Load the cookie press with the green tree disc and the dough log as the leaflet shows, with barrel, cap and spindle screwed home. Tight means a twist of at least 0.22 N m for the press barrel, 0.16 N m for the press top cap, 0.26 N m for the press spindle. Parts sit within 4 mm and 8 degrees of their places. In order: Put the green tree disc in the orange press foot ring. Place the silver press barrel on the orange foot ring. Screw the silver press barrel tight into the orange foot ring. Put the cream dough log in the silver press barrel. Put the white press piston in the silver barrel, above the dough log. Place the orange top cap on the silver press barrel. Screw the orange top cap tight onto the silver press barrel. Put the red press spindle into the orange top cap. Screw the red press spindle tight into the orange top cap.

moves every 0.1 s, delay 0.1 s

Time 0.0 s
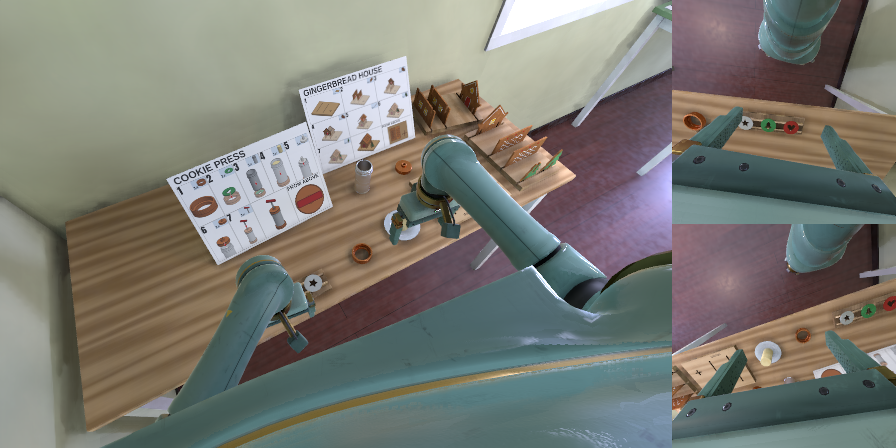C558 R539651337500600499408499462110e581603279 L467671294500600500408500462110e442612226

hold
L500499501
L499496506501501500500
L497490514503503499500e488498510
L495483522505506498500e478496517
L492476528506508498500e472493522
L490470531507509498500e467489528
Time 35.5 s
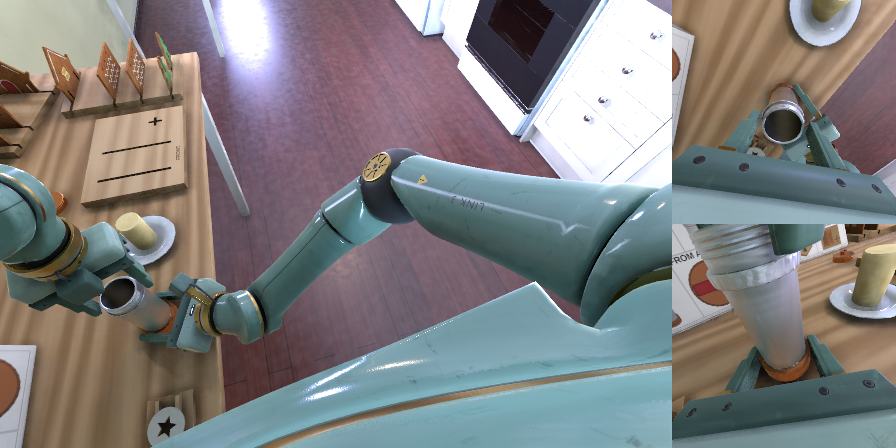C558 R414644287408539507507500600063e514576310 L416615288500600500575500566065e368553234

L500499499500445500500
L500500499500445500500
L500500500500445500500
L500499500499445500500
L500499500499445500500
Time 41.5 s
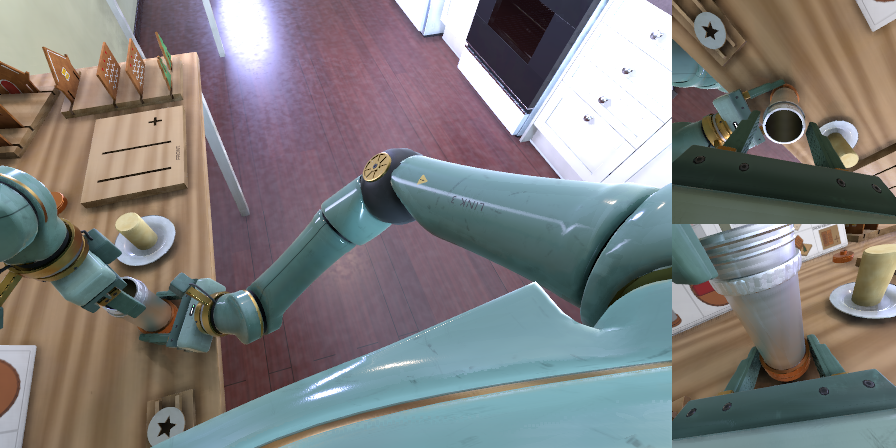C558 R414644287408539507507500600063e514576309 L416616288500600500415500552065e367548235

L501500499499447500500
L501500500499457500500
L500500500500472500479
L500500500500495500500
L501500499500517500500
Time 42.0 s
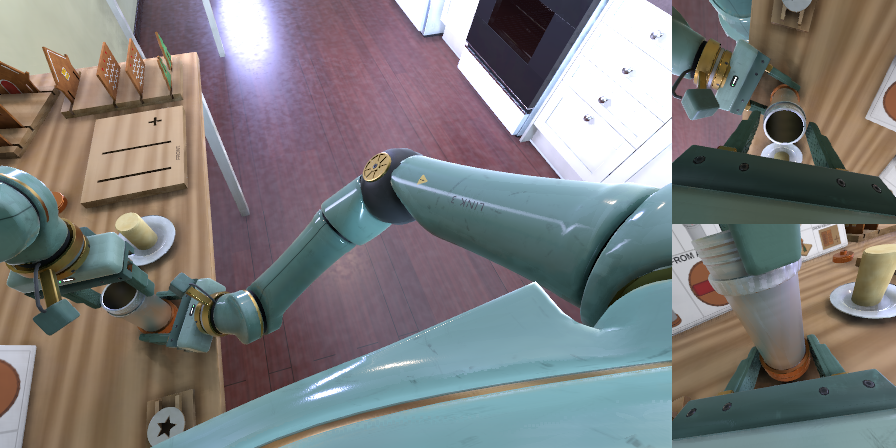C558 R414644287408539507507500600063e514576309 L416616288500600500404500471053e367546236

L501500499500536500500
L500500499500548500500
L500500500500553500500
L500500500500553500500
L501500500501552500500
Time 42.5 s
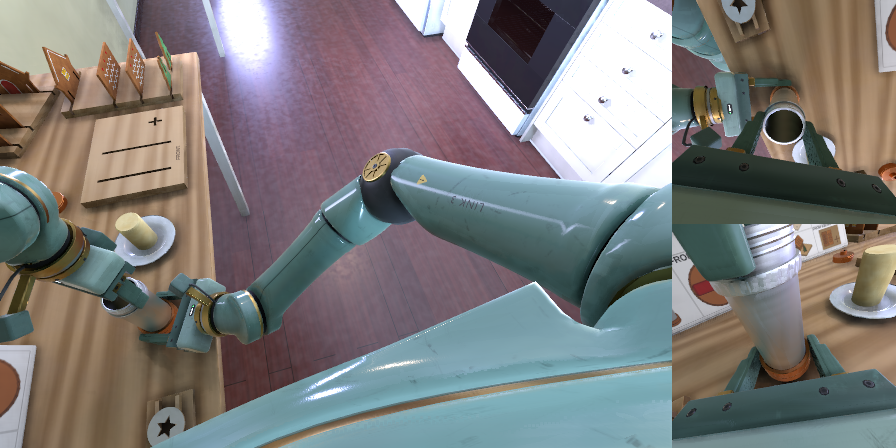C558 R413644287408539507507500600063e514576310 L416616288500600499407500537053e367548236

L501500500501553499500
L500500500501554499500
L500500500500553500500
L500500500501553500500
L500500500501553500500
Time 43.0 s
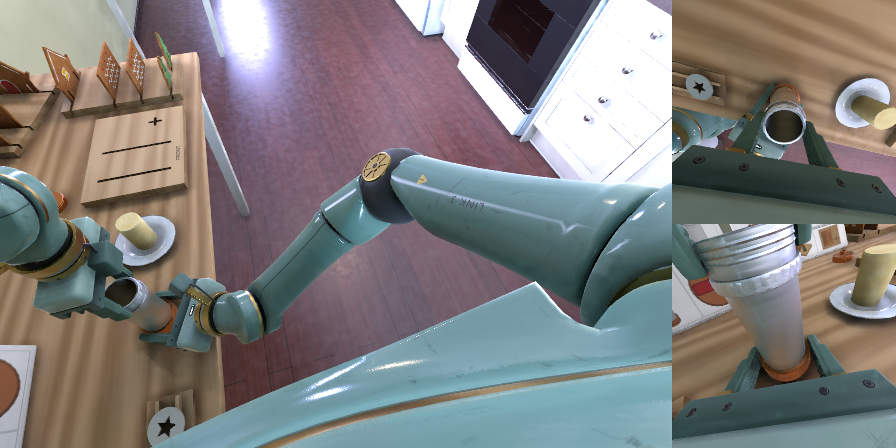C558 R413644287408539507507500600063e514576310 L416616288501600499480501598053e368551235

L500500500501553500500
L500500500501551500500
L501500500501539499500
L501500500501525499500
L501500500501519499500
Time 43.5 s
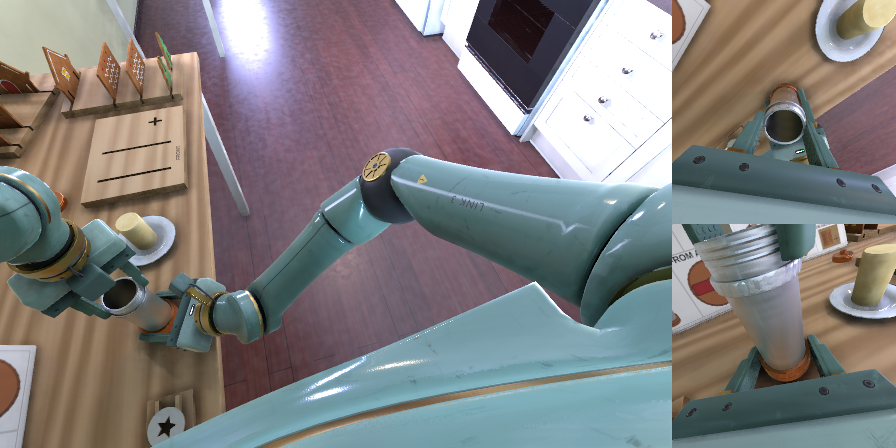C558 R414644287408539507507500600063e514576310 L416617288500600499565501576053e368553235

L501500500501518499500
L501500500501518499500
L501500500501519499500
L501500500501519499500
L501500500501518499500
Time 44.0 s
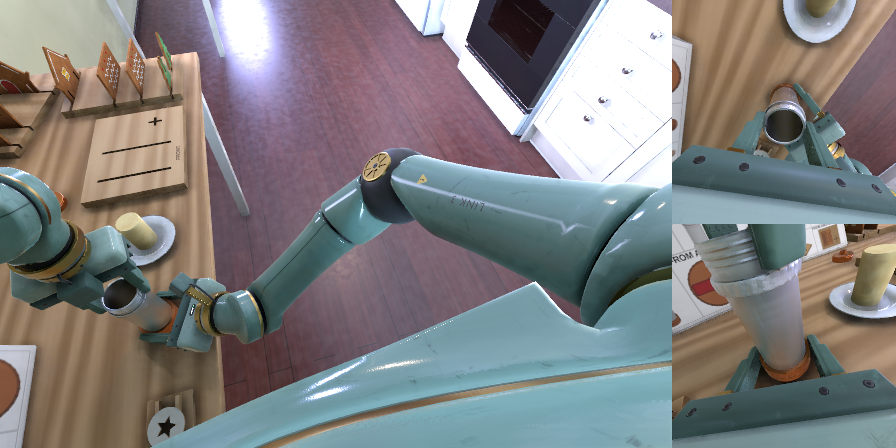C558 R414644287408539507507500600063e514576310 L416617288499600499588501548053e368554234

L501500500501518499500
L501500500500518499500
L501500500500519499500
L501500500500519499500
L500500500500514499500
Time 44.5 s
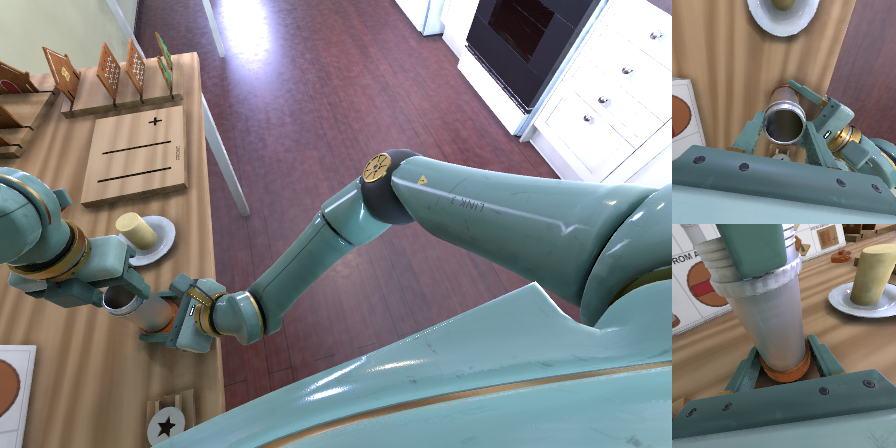C558 R414644287408539508508500600063e514577309 L416617288500600499599500516053e368555234

R500499499501499500490 L501500500500509499500
L501500500500508499500
R500500500500499500500 L500499500500498500500
hold
hold
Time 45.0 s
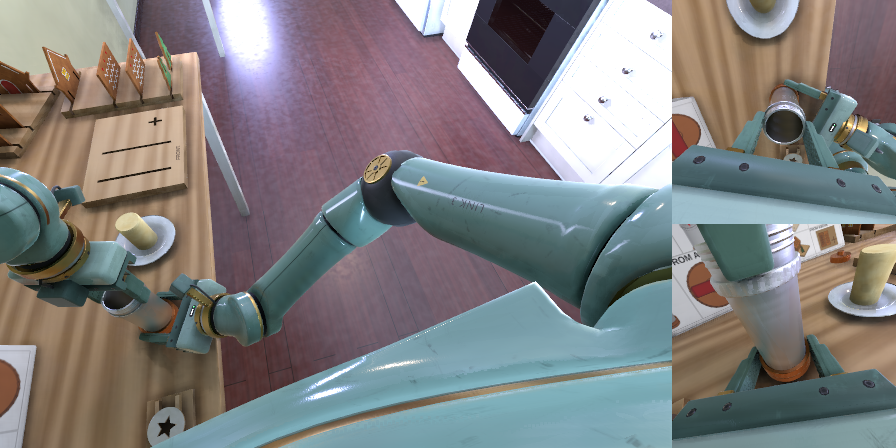C558 R414644287408539507507501600062e514577310 L416617288500600499600500504053e368555234

hold
hold
L500499499500503500500
L500499499500507500500
L501499499500508500500
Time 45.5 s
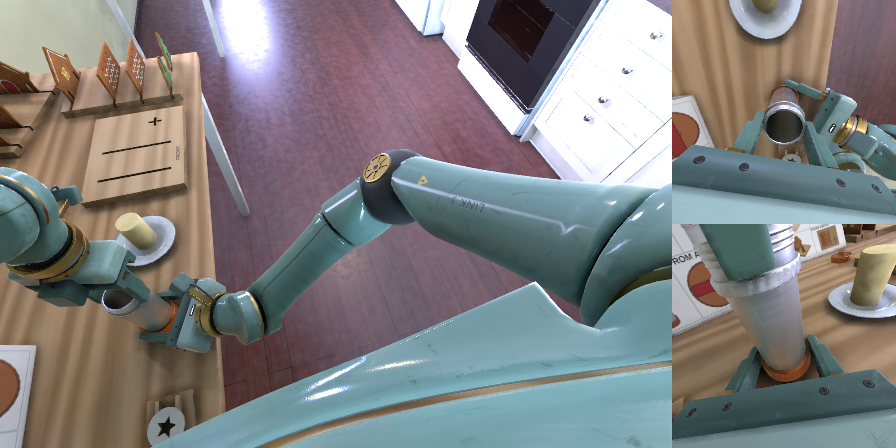C558 R414644287408539508509500600062e514577309 L415617288500600500600500503053e368555233

L501499499500507501500
L500499500
L500499500500503500500
hold
hold
hold
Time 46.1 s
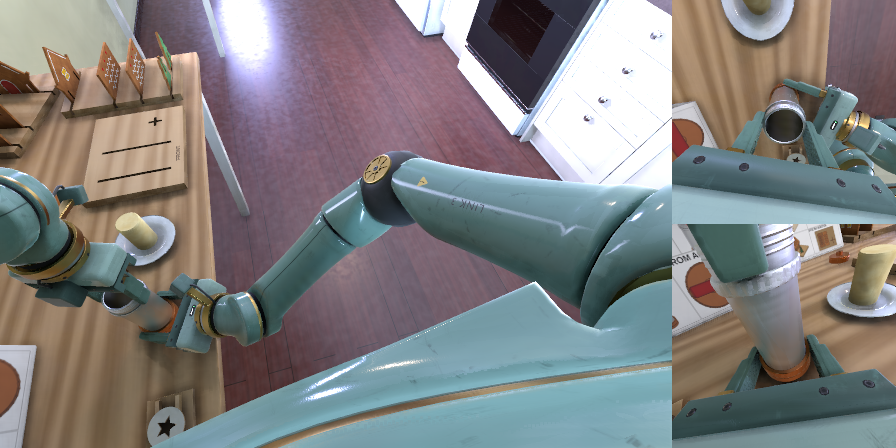C558 R414644288408539509509500600062e514577309 L416617288500600500600500496053e368556233

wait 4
R501499499500499500520 L501498499500502500517
hold
R500499499 L500499500
hold
hold
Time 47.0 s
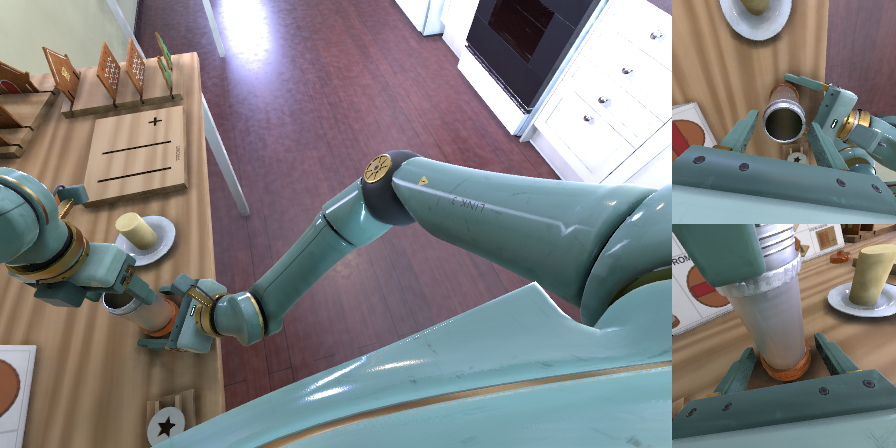C558 R414644287408539508509500600082e514577309 L416616288500600500600500495070e368556233

hold
R505496499 L501493499
R514491498 L501480500
R523485498 L499468504500496500500
R529481497 L496461510500489500500
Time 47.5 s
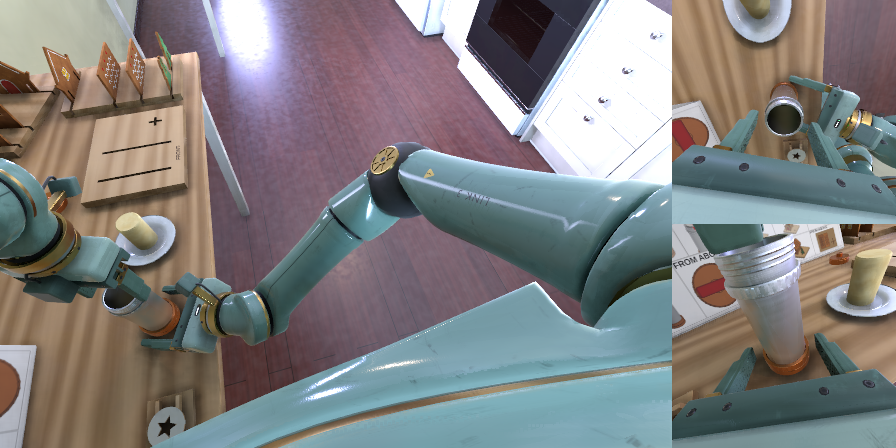C558 R419640287408539508509500600082e518575314 L415609289500600500600500497070e368551234

R528481497 L490466522500484500500
R524484498 L483480537500484500500
R516490499 L478492546499485500503
L476498549500486500500
R501499499 L476503550501487501494
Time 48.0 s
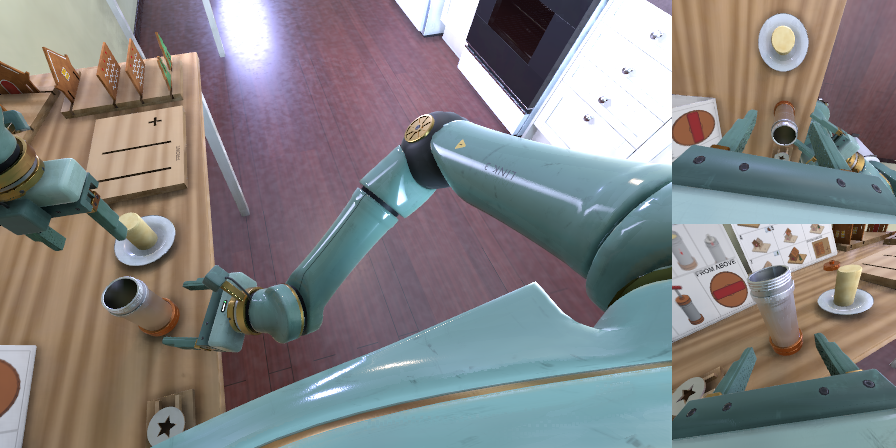C558 R430634286408539508509500600082e526571319 L407599305501600499597500523073e370545242

R500499499 L477509548501486501500
L480520541501485501500
L486535530501486501500
L491540518501488501497
L496535507501492501500
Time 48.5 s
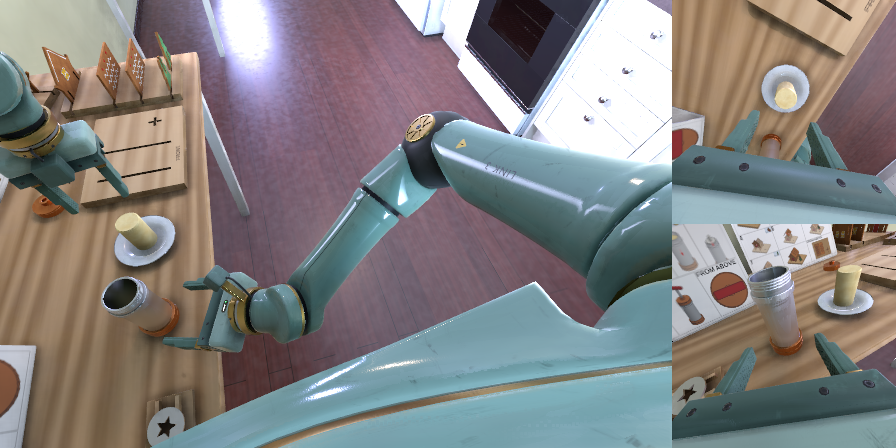C558 R430634286408539508509500600082e527571319 L397612327501600499587500549064e381552257

L499522501502496501500
L500510499
hold
L500501500
hold
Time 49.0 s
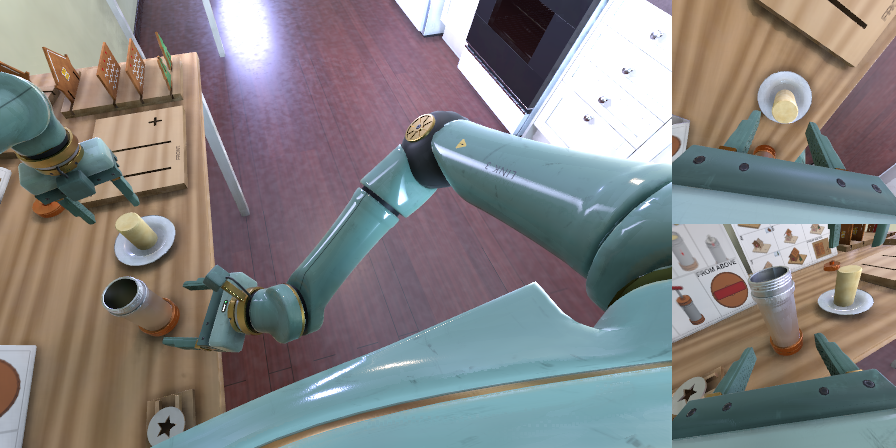C558 R430633286408539508509500600082e527571320 L396617328500600500585500552064e382555257

hold
hold
L500512499
L500524499
L500527499
L500522500
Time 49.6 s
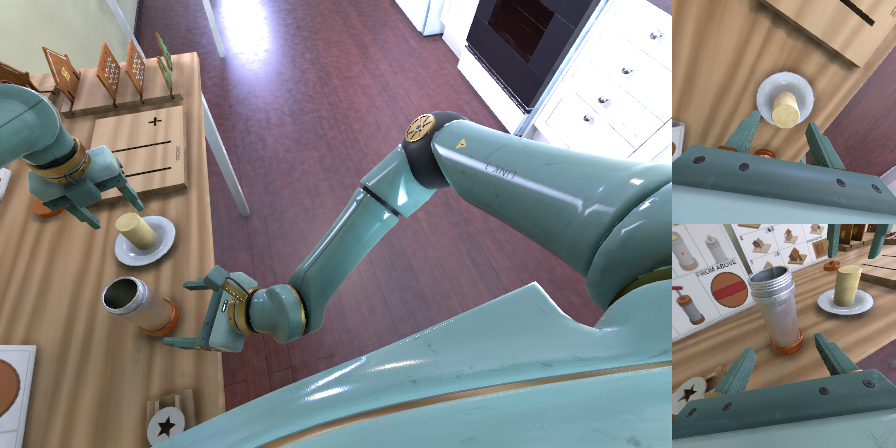C558 R430634286408539508509500600082e527571320 L396624328500600500585500552064e383559257

L500513500500500500500
hold
hold
L501499499500500500476
hold
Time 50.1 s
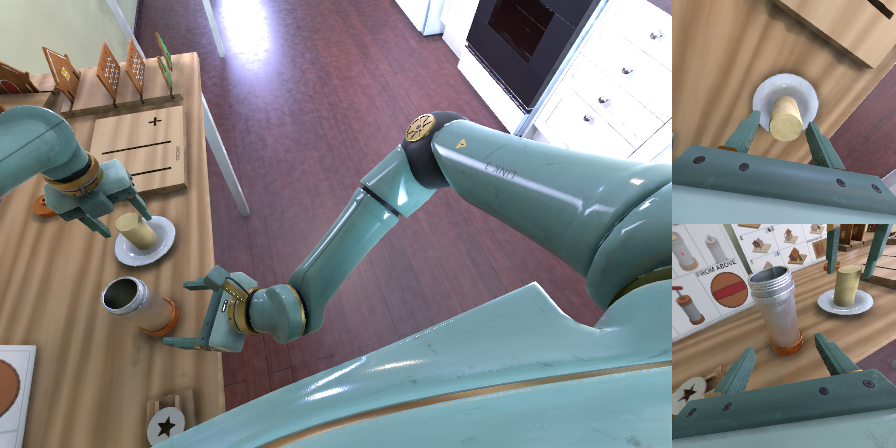C558 R430633286408539508509500600082e527571320 L396629328500600500585500552064e384561257

L500499500
hold
hold
L501499500500500500495
hold
hold
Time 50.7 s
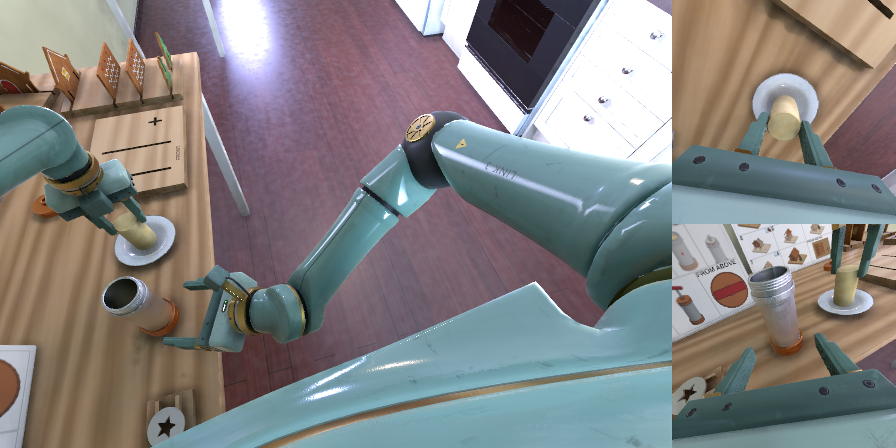C558 R430633286408539508509500600082e527571320 L396629328500600499585500552044e385561257

hold
L500487499
L500473499500501500500
L500460500500504500500
L501451500500508500500
L501445500500511500500e492471501
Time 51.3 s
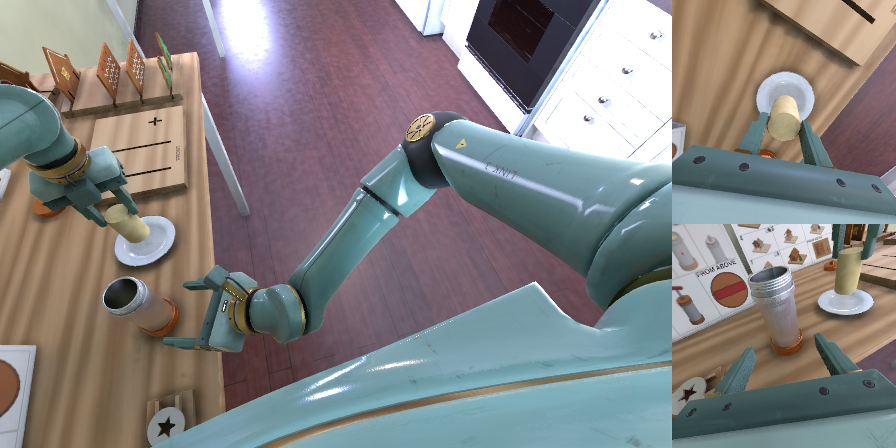C558 R430633286408539508509500600082e527571320 L396619328500600500587500550044e382556257

L500444499500513500500e493469501
L501445496500514500500
L503448491499517500500
L507456481499522500500
L511468470499526500500
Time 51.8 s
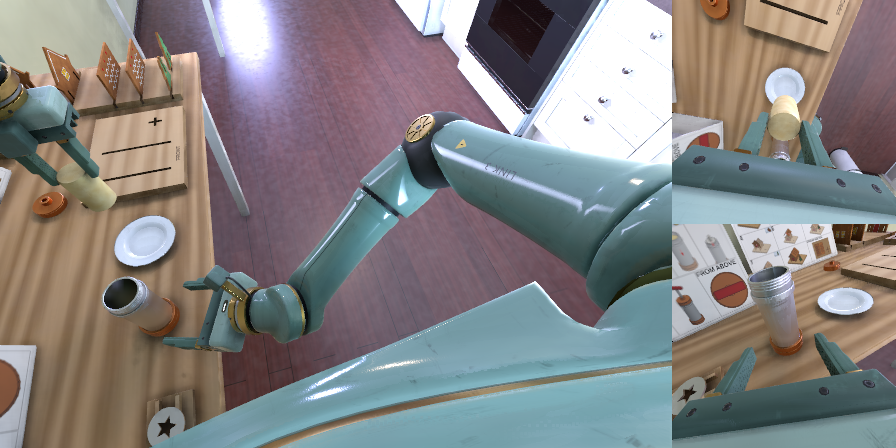C558 R430634286408539508509500600082e527571319 L397590326499600501596500526044e378542256

L513481461499528499500
L514492457499529499500
L515498455499529500500
L515500455499529500500
L515502456499529499500
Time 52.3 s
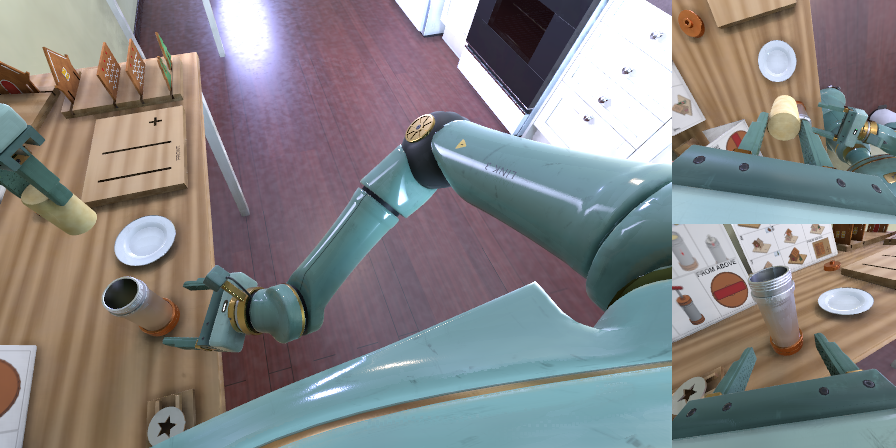C558 R430634286408539508509500600082e527571320 L404581306499600501597501475044e370539243

L514505458499531500500
L512513465498533500500
L509519474498534500500
L505520485499528499500
L502517494500519499500
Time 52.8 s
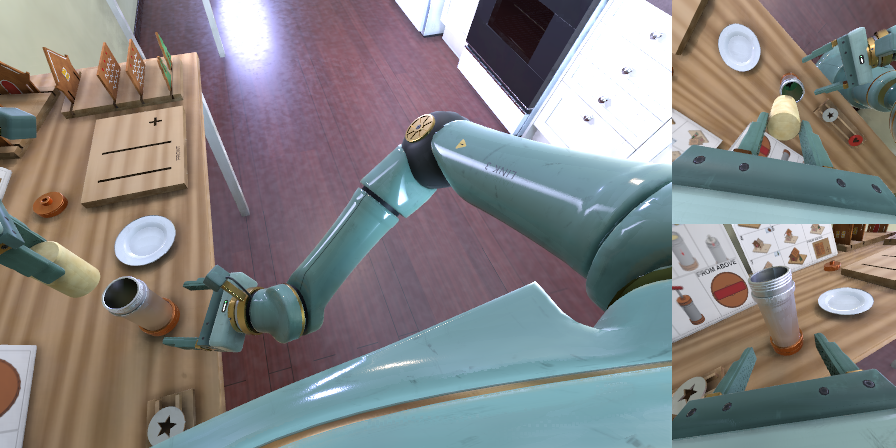C558 R430634286408539508509500600082e527571320 L410586287499600500567501426044e365545232

L501510498500510500500
hold
hold
hold
hold
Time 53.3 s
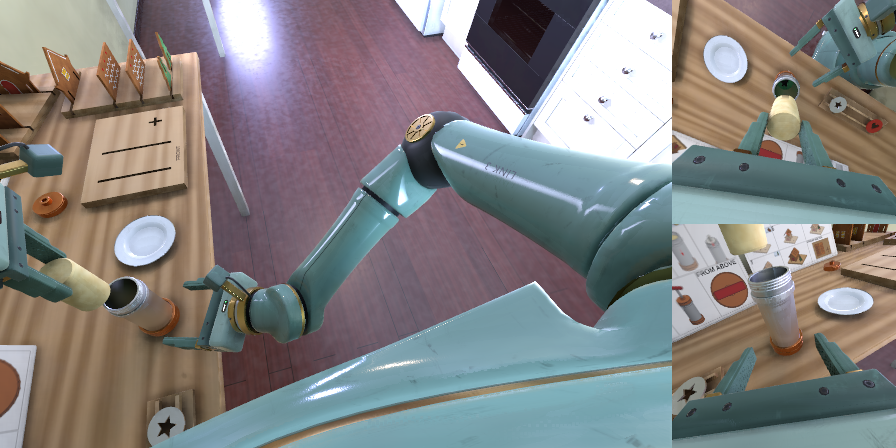C558 R430634286408539508509500600082e527571320 L411591285500600500552500415044e366549230

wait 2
L506505504
L511510508
L512512508
L509511506
L504508502500500501500
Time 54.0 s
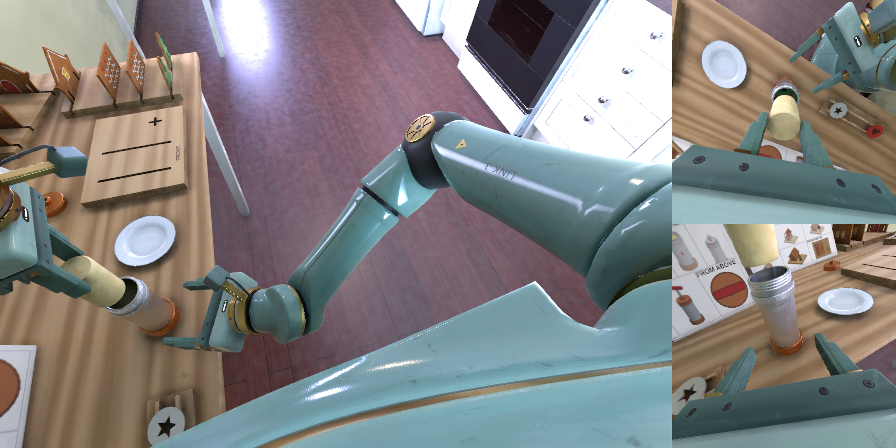C558 R430634286408539508509500600082e527571319 L414595288500600500552500415044e367551234

L501506500
L501505500
L501506500
L500511499
L500517499
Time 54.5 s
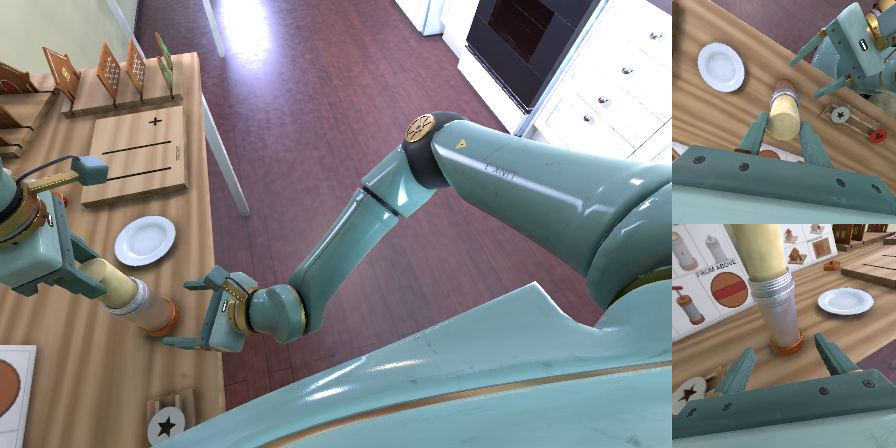C558 R430634286408539508509500600082e527571319 L415600289499600500552500415044e369555235

L500521499
L500522500
L500520500
L500517499
L500509499
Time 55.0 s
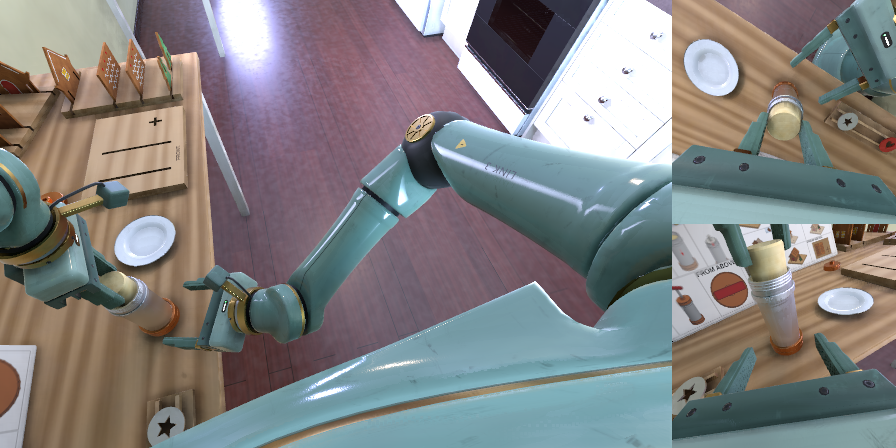C558 R430634286408539508509500600082e527571320 L415610289499600499552500415044e370561233

L500503500500500500516
hold
hold
hold
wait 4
L501486499
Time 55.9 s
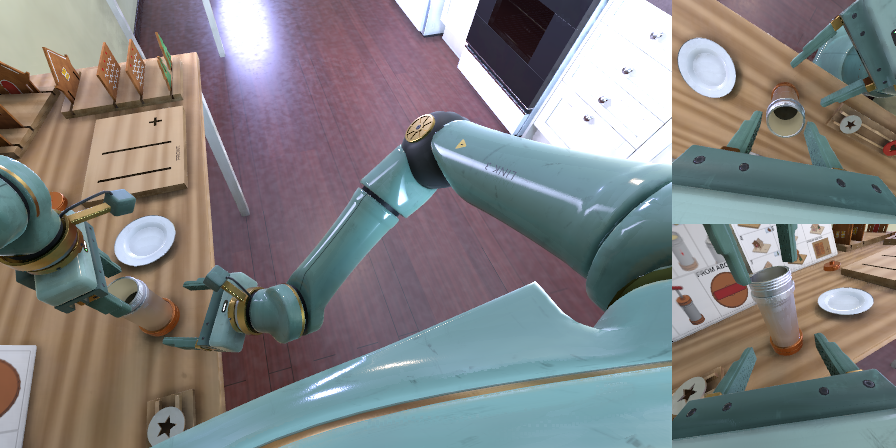C558 R430634286408539508509500600082e527571319 L415613289499600500552500415060e370563233

L501471500
L500455500
L500445500
L500440499500499499500
L499439497500496499494
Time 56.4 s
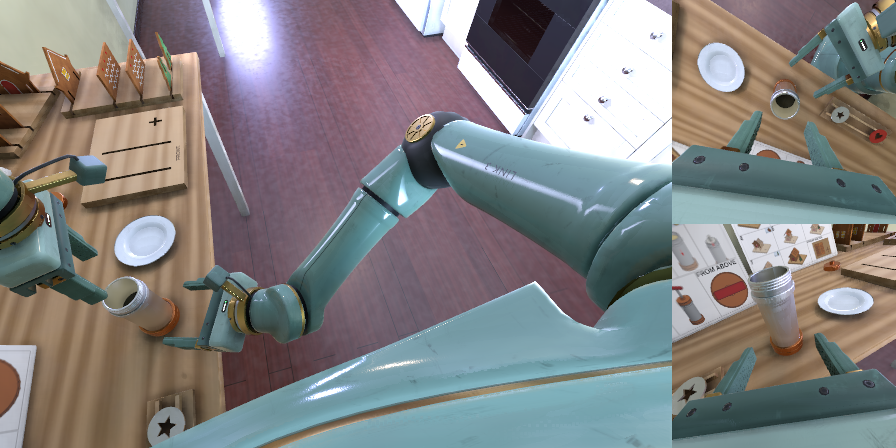C558 R430634286408539508509500600082e527571319 L415595289499600500552501415060e368551235

L494445490500487500500
L489454481499477500494
L485471473499469499500
L482486468499462500495
L481495466499459500500
